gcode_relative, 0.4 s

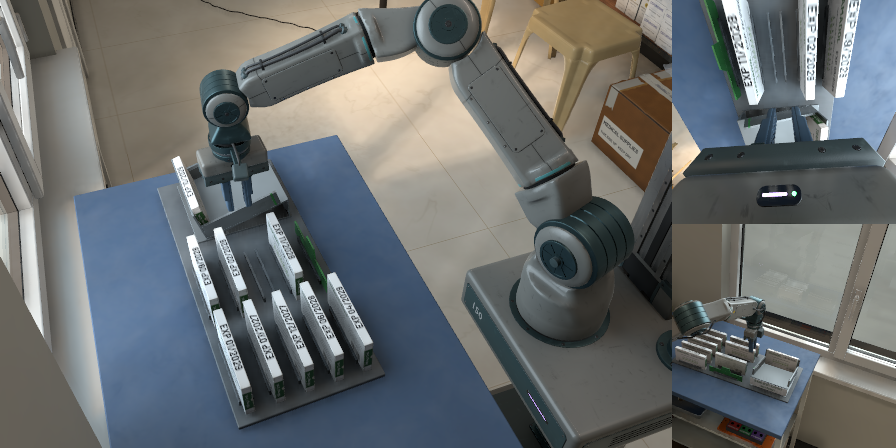R 519 -351 133, 0 -2 -100, 100 5 0, 22. Base. Camera 648 541 976, -23 -66 -71, -94 34 0

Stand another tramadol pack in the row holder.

G91 G1 X-38.9 Y85.0 Z-4.2
